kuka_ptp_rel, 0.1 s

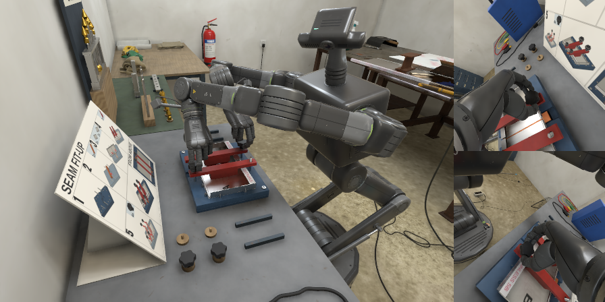R joints 108 40 -81 116 119 -68 -33, 377 -41 899, -1 1 -100, -30 95 1, 31, tips 14 23 124, 24 68 126, 6 69 125, -10 40 64, -22 39 57. L joints 123 -3 -108 63 96 -115 145, 566 37 900, 0 0 -100, -4 -100 0, 31, tips 16 -24 124, 24 -69 126, 6 -70 124, -10 -40 65, -21 -39 58. Torso joints 149. Base. Camera 677 658 1353, -28 -79 -55, -95 32 2

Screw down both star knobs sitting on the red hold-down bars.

R: PTP_REL {A1 2.01, A2 1.97, A3 -2.51, A4 3.97, A5 -6.30, A6 4.28, A7 12.94}
R: GRIP(15.8)
R: SET_thumb({thumb_x 0.0, thumb_y -1.5, thumb_z -0.3})
R: SET_ring({ring_x 0.0, ring_y -0.4, ring_z -1.3})
R: SET_little({little_x 0.0, little_y 1.1, little_z -1.2})
L: PTP_REL {A1 1.09, A2 2.38, A3 -0.70, A4 5.77, A5 -2.43, A6 4.72, A7 -6.35}
L: GRIP(15.0)
L: SET_index({index_x 0.7, index_y 1.3, index_z -0.1})
L: SET_middle({middle_x 0.0, middle_y 1.7, middle_z 0.4})
L: SET_ring({ring_x 0.0, ring_y 0.0, ring_z -1.5})
L: SET_little({little_x 0.5, little_y 0.0, little_z -1.2})
SET_torso({t1 2.9})
